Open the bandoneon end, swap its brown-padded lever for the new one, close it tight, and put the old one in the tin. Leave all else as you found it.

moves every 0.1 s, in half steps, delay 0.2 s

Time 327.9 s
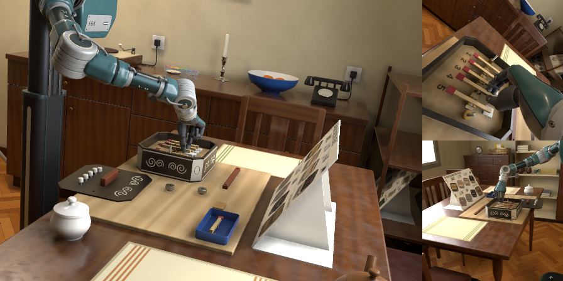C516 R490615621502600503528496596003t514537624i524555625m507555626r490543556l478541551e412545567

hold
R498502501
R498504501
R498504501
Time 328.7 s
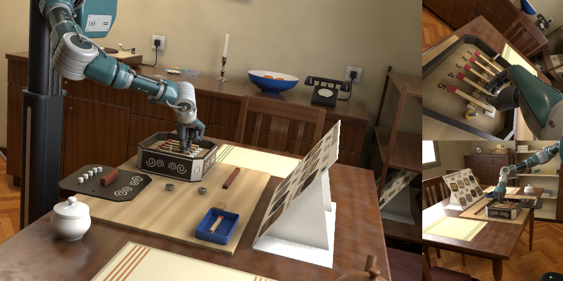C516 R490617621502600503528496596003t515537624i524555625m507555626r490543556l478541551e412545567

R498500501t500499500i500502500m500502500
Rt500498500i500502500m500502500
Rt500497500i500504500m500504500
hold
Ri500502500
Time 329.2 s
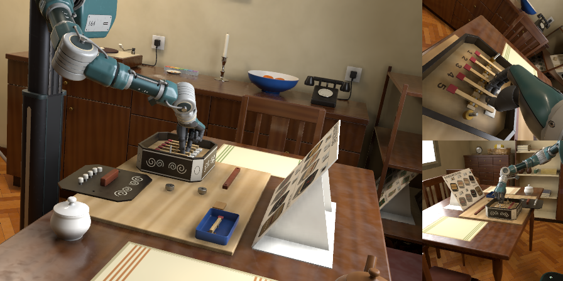C516 R490617621502600503528496596008t515534625i524557626m507557626r490543556l478541551e412546567

Rr500500501
hold
hold
R500480503
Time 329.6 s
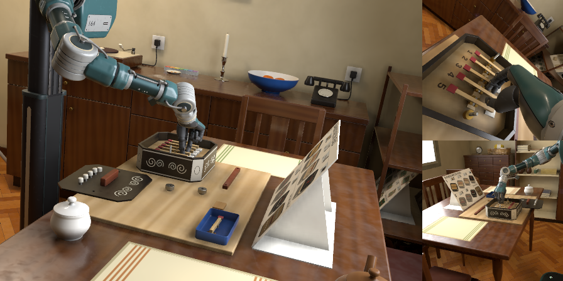C516 R490617621502600503528496596013t515532625i524560625m507560626r490543556l478541551e412546567

R500460503e500478487
R500446503t500501500m500501500r500499502l500499503e499470483
R504440502500506500500t500499500i500502500m499503500r500497504e497470484
R523432499500526500500t500494500i500507500m499507500r500498506l501497504
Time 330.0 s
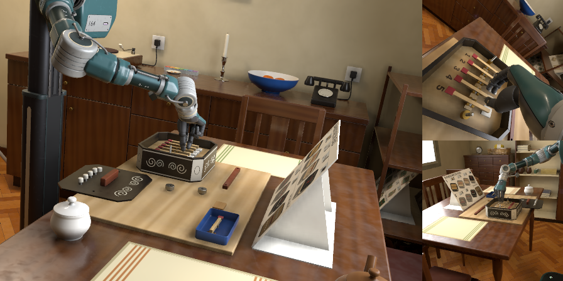C516 R490612621502600503528496596013t515532625i524560625m507560626r490543557l478541551e412544566

R544434497500548500500r500500504l501499504
R559456495498566501500r500499503l501499504
R567478493498576501500r500500502
R572492492498580501500r500500502l500500502
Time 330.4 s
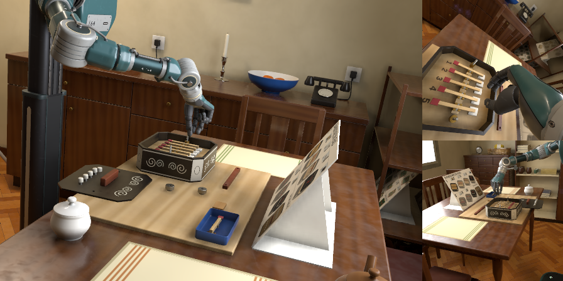C516 R497598620503600502551497586025t515527625i524566625m506567626r490540562l479539557e412537563

R573498493500580500500r500500502
R573500493500580500500r500500502l500500501
R572504492498580501500e549514540
R570520493498578501500e555524553
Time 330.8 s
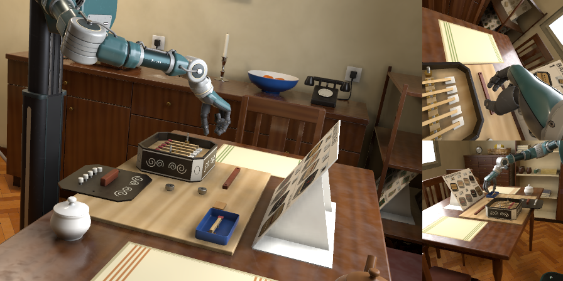C516 R512597617501600501590498544026t515526625i524567625m506568626r490540565l479539559e418534565

R566542494497574500500e554534564
R552570493497560500500
R537588495499544498500
R520594499500528500500
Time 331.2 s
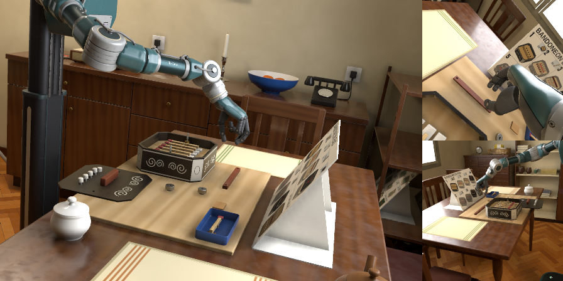C516 R527603615500600500599500490026t515526625i524567625m506568626r490540566l479539559e428539576

R508586501498516501500
R501564502
R497540503
R497522503499500498500
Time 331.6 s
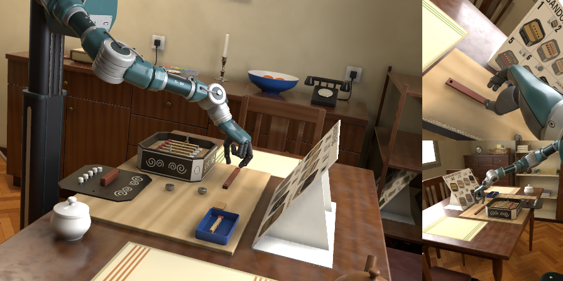C516 R532621614499600500596501472026t515526625i524567625m506568626r490540566l479539559e433549588

R497514503
hold
hold
hold
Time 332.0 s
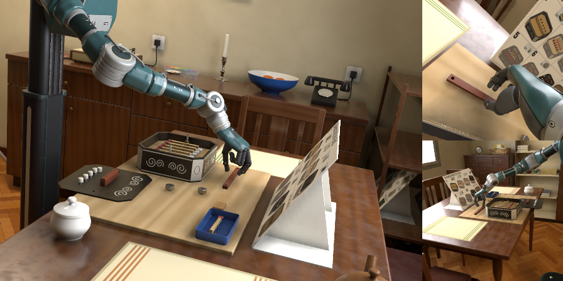C516 R531626614500600500596500472026t515526625i524567625m506568626r490540566l479539559e433551591

R498510507
R498520513
R499524511
R500520506t500504500i500497500m500496500e508502512
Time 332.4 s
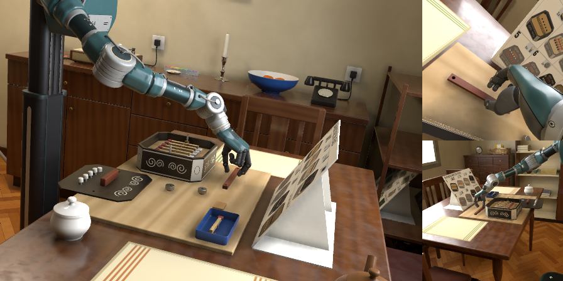C516 R531627615500600500596500472026t515526625i524567625m506568626r490540566l479539559e433552591

R497516503t500506500i500495500m500494500
R497508500t500506500i500495500m500494500
Rt500506500i500494500m500494500
Rt500506500i500494500m500494500
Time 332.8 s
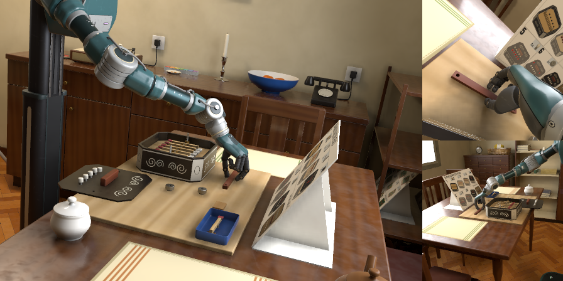C516 R531631616500600500596500472018t515530625i524564626m506563626r490540566l479539559e434553594

R500502503t500502499i500494500m500498499
Rt501505498i499498499m500497498
Rt501511496i499497498m500496497r500500498l500500499
Rt502516495i498496497m500494497r500500497l501500497
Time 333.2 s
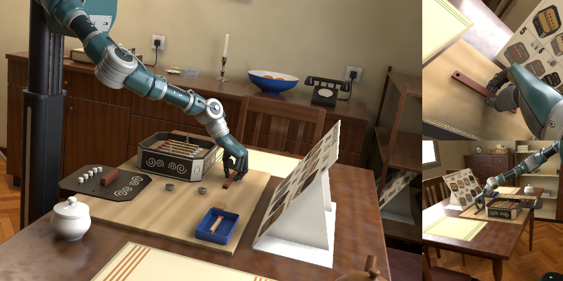C516 R531631616500600500596500472013t514531625i524559626m506560626r490540566l479539559e434553594

Rt502516495i499494498m499494497
Rt502515496m499493498r500500497l501501497
Rr500500497l501500497
Rl500500498
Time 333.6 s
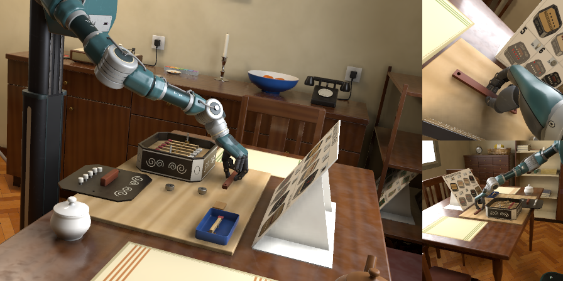C516 R531632616500600500596500472011t515533624i524560625m506559625r490540563l479539557e434553594

R498496501m500493497r500500497l500500498
R498474501
R497442503r500501497l500501498
R491406505
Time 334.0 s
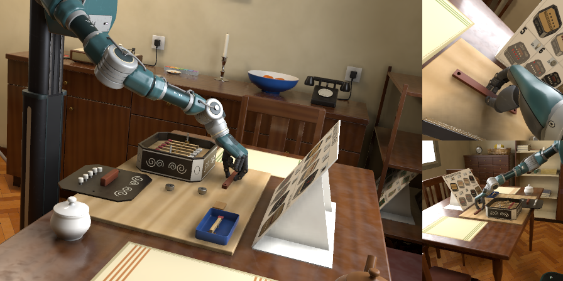C516 R531631616500600500596500472011t515533625i524560625m506559626r490540560l479539554e434553594

R484386509e490456451
R465382514t501514496r499501499l500501499e486454446
R444394521e478460446
R417426528e465478449
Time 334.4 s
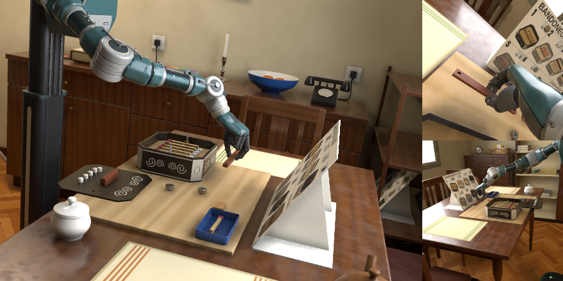C516 R529611617501600500596499472011t515533625i524560625m506559626r490541557l479540552e432547585

R396456535r500501499l500501499e454496455
R383484541e448510463
R380500541e449514470
R389514539e452518478
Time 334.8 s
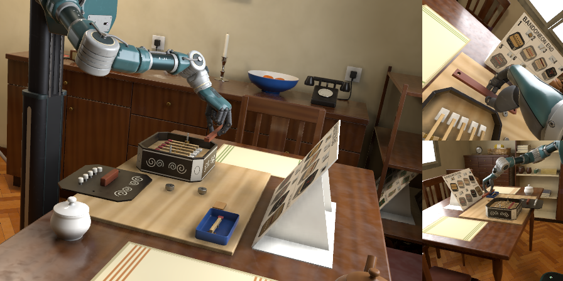C516 R510597622501600500596499472011t515533625i524560625m506559626r490542556l478542551e425542574

R403524534e459522485
R434530524
R466530513
R490522506
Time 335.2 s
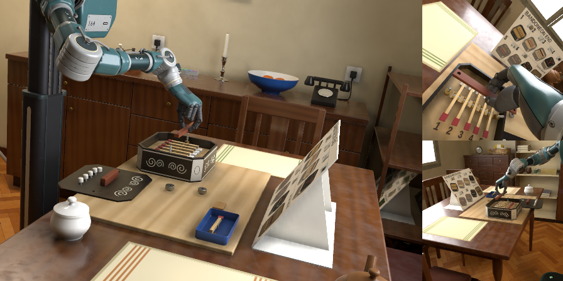C516 R488600629501600500596499472011t515533625i524560625m506559626r490542556l478542551e414546569

R495516504
hold
hold
hold
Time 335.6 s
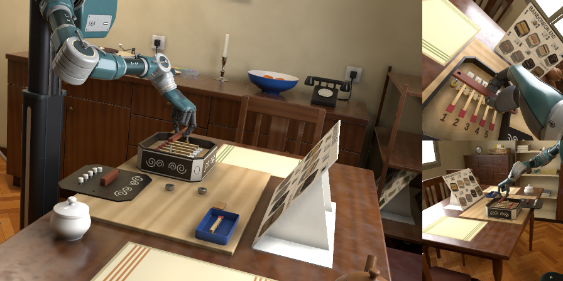C516 R486605630500600500596500472011t515533625i524560625m506559626r490542556l478542551e412549569

R497504500500496500500
R497508497499494498500
R497512497
R497512500499498498500
R498510501
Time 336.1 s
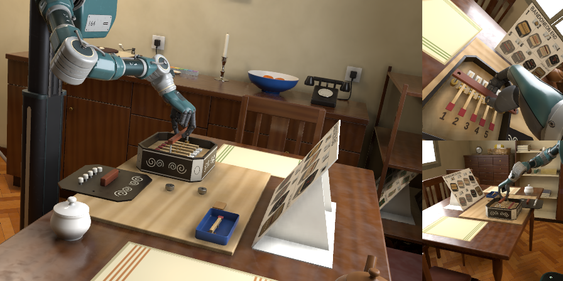C516 R485605629500600499597500474011t515533625i524560625m506559626r490542556l478542551e411549569

R500508503
hold
hold
hold
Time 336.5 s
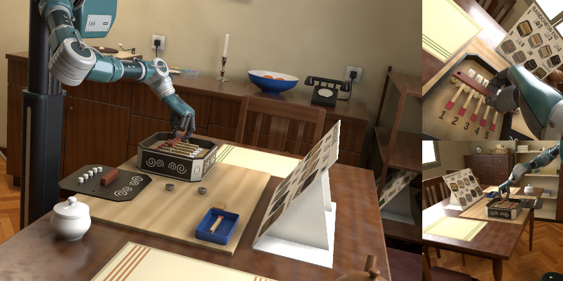C516 R485608629501600499597499475011t515533625i524560625m506559626r490542556l478542551e410550569

R498510501
R497522503
R497526503
R498522504t500511497i499495498m500495498r500501500
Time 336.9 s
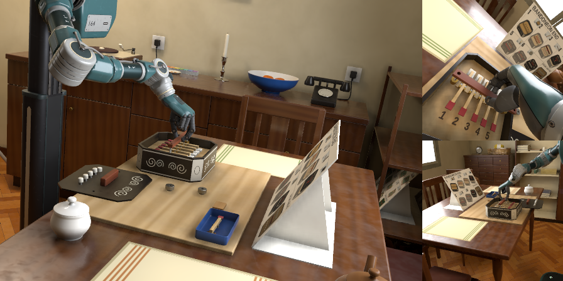C516 R485609629501600499597499475011t515533625i524560625m506559626r490542556l478542551e410550569

R498516504t500504499i500498499m500498499
R500510503t500499500i500501500m500501500r500499500
Rt500499500i500501500m500501500r500499500
Rt500498500i500502500m500502500
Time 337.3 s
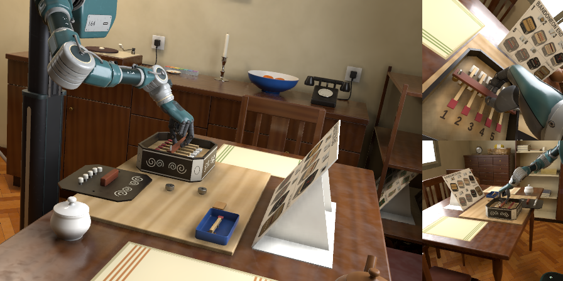C516 R485614629501600499597499475012t515533625i524560625m507560626r490543556l478542551e409553570

Rt500498500i500503500m500502500
Rt500495500i500505500m500506500r500500501l500499501
Rr500498503
Rm500504499r500499506l501498505
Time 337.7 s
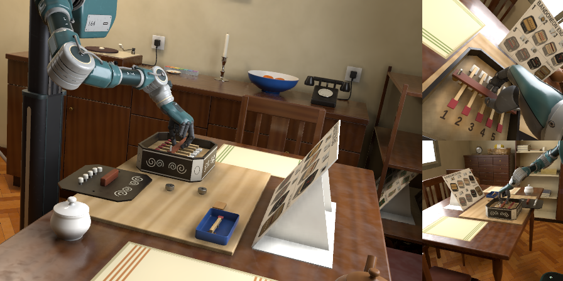C516 R485614629501600499597499475017t515530625i524562625m507562626r490542556l478542551e409553570

Rr500499504l501499503
R498490501r500500503l501499506e503490495
R498470501r500500502e507480489
R491446492t500497499i500504500m500504500r500500502l500499504
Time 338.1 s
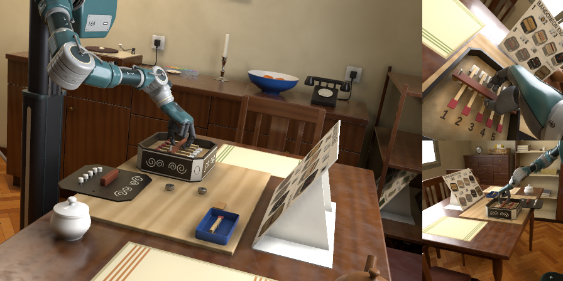C516 R485614629501600499597499475025t515526625i524566625m507567625r490540561l479540555e409553570

R474424475r500500502l500500502
R456424451t500497500r500500502l500500501
R438450429r500500502
R425478417501502502500r500500502e400446443
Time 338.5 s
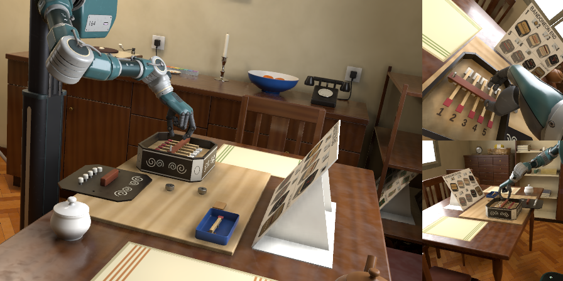C516 R483604626501600499597499475030t515524624i524569625m507570625r490540564l479539559e408547566

R421492412
R421498412
R419500414500502503500
R422502414
